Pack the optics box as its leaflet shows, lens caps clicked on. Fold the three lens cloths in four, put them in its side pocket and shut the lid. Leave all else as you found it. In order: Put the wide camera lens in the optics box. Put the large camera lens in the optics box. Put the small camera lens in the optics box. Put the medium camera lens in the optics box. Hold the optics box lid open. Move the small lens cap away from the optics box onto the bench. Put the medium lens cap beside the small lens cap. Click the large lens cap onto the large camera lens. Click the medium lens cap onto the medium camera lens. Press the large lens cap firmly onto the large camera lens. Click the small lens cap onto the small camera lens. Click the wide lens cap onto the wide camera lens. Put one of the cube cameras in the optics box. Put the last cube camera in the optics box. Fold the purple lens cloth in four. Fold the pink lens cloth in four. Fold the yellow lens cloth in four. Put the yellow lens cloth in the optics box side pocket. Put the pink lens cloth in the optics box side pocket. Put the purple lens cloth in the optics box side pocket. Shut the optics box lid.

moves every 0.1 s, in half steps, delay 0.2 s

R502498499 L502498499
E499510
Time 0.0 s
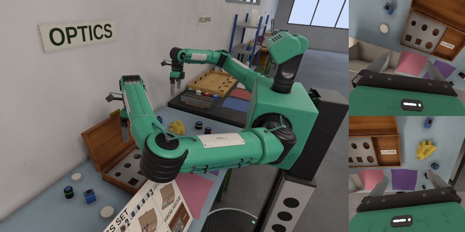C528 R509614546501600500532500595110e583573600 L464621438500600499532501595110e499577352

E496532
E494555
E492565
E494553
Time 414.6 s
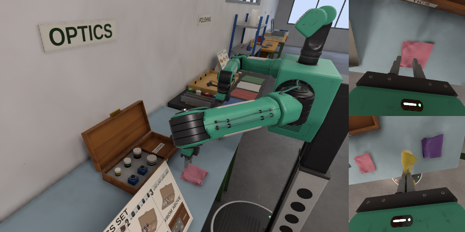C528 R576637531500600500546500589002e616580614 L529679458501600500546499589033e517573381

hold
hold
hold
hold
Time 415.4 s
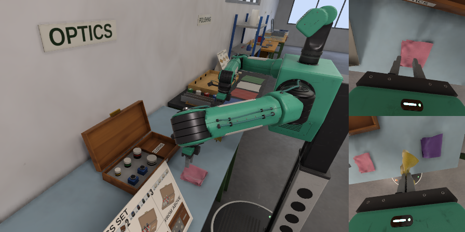C528 R577637531500600500546500589002e617580615 L530678459500600500546500589033e517573381

hold
hold
hold
hold
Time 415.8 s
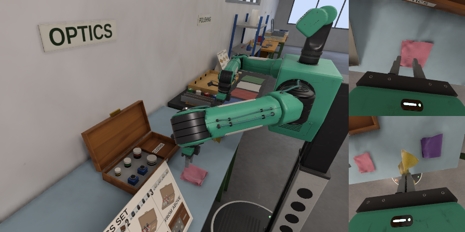C528 R577637531500600500546500589002e617580615 L529678459500600500546500589033e517573381

hold
hold
hold
hold
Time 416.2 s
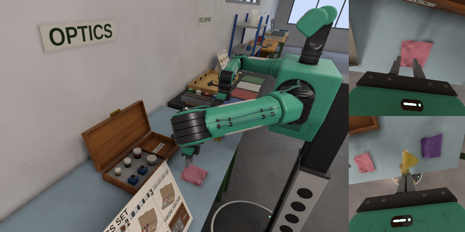C528 R577637531500600500546500589002e617580615 L529678459500600500546500589033e517573381

hold
hold
hold
R509502509500486500500
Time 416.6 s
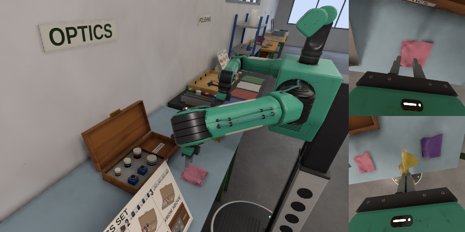C528 R577637531500600500546500589002e617580615 L529678459500600500546500589033e517573381

R517508516500472500500
R523514522500466500500
R525516525500464500500
R523520526500464500500
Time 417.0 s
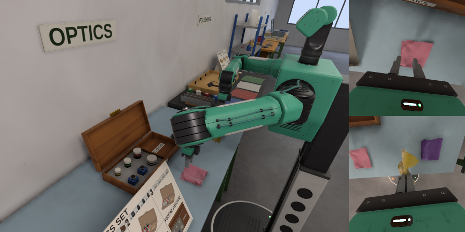C528 R579638533500600500534500594002e619580616 L529678459500600500546500589033e517573381

R520522521503466501500
R514524513503470501500
R507528505500476500500
R499530494
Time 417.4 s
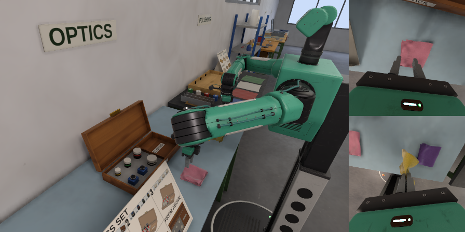C528 R583643539500600500507500600002e626581619 L530678459500600500546500589033e517573381

R492532484500496500500
R483530473
R476526463
R473524458
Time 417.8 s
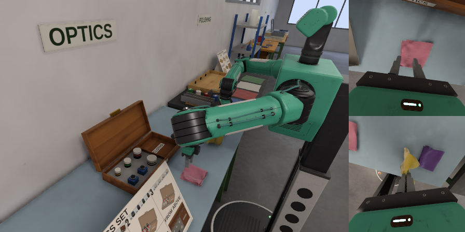C528 R582650537500600500499500600002e626585618 L529678459500600500546500589033e517573381

R470522457
R469518458500504500500
R469516458500508500500
R468516456499514503500
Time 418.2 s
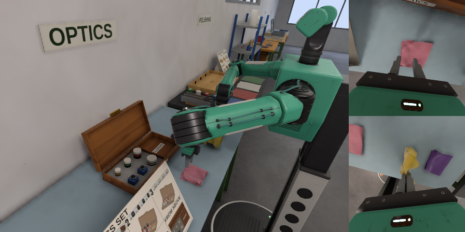C528 R575656528500600500499500600002e615590612 L529678459500600500546500589033e517573381

R471516459499516503500
R485508476
R496500493500502500500
hold
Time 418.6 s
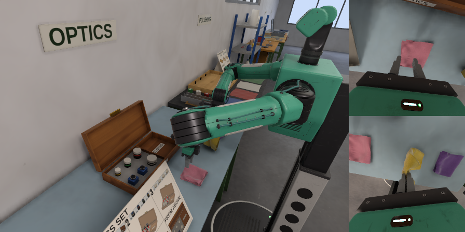C528 R568660518500600500509500600002e606594603 L529678459500600500546500589033e517573381

hold
hold
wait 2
R491516482500508500500
R478534462498516501500
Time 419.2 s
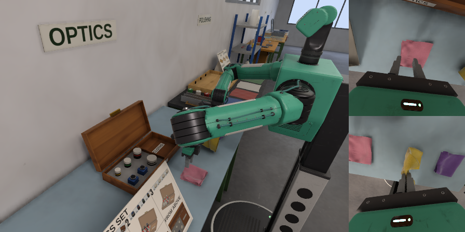C528 R568660518500600500509500600002e605595602 L529678459500600500546500589033e517573381

R473544453498518501500
R474546455500518500500
R475546457501518502500
R477546456499518503500
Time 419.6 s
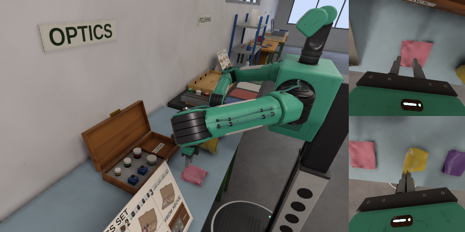C528 R564666512501600500519500598002e600600596 L529678459500600500546500589033e517573381

R478546458498518501500
R479544459500518500500
R482542462501518502500
R485538467499518503500
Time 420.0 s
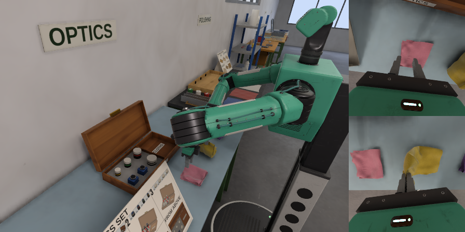C528 R558677502500600500532500595002e595608585 L529678459500600500546500589033e517573381

R489532474498514501500
R492524481500510500500
R496512488
hold
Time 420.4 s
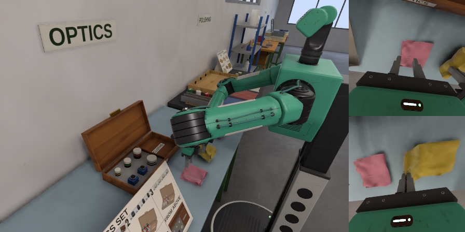C528 R554686494500600500544500590002e593614577 L529678459500600500546500589033e517573381

hold
hold
hold
hold
R502498504
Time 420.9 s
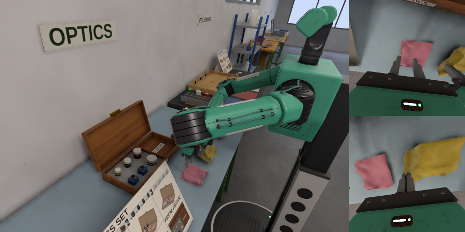C528 R553687493500600500546500589002e592615575 L529678459500600500546500589033e517573381

hold
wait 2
R509496513502500499500
R514494527507500496500
R519492540512500493500
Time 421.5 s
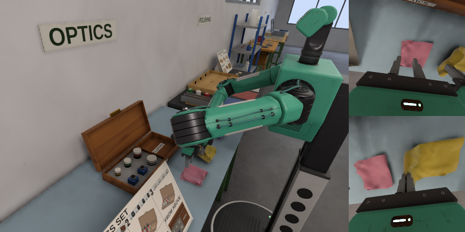C528 R553687493500600500546499589002e592615575 L529678459500600500546500589033e517573381

R525492548514500493500
R530494552516498492500
R529498555516498492500
R527504556516498492500
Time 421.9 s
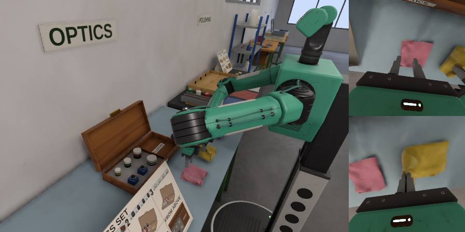C528 R557686501504600508545491589002e593612579 L529678459500600500546500589033e517573381

R526510554518500491500
R524512550518500491500
R523514544516498492500
R521518541514498493500
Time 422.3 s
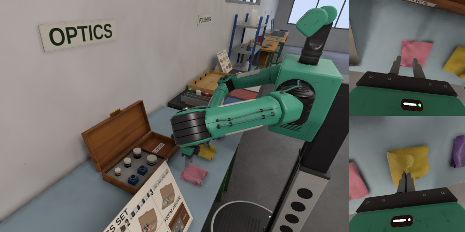C528 R562687513510597521543477587002e594610583 L529678459500600500546500589033e517573381

R519520535512500493500
R515524528509500495500
R511524521505500497500
R509524518
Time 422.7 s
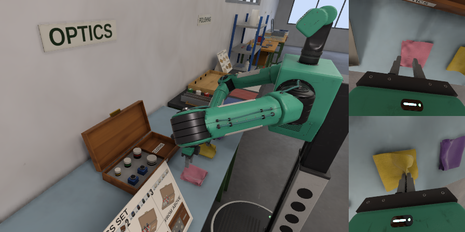C528 R566691522516594531541465584002e595609584 L529678459500600500546500589033e517573381

R508522511
R505514504500498500500
R503504501
hold
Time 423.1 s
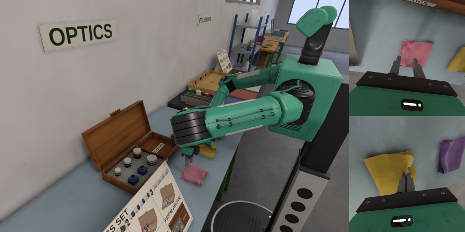C528 R568697526517593533540462584002e597611585 L529678459500600500546500589033e517573381

hold
R504500503489500506500
R505504504481500510517
R506504506481500510500
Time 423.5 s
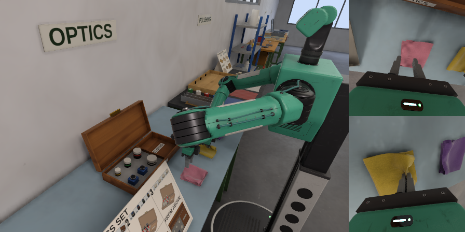C528 R568698526517593534539462584002e597611585 L529678459500600500546500589033e517573381

R503500505484500508525
R505496504488500507500
R505494504488500507500
R504484503489500506500
